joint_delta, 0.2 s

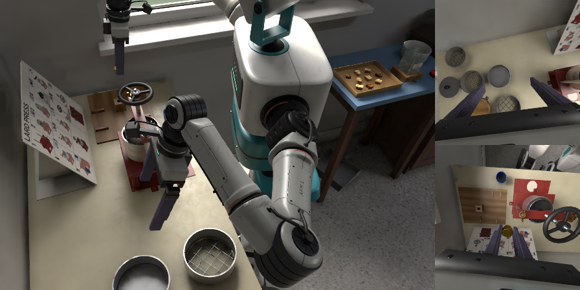R joints 118 46 -103 99 -74 87 -139, 490 -214 310, 13 6 -99, -18 98 3, 29. L joints 118 76 -89 136 -85 98 71, 369 309 312, 34 7 -94, 21 -98 0, 128. Torso joints 375. Base. Camera 284 798 997, -8 -69 -72, -100 8 4

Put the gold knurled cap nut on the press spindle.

R517488539525545494368487 L500501500501499499500500 B500500500
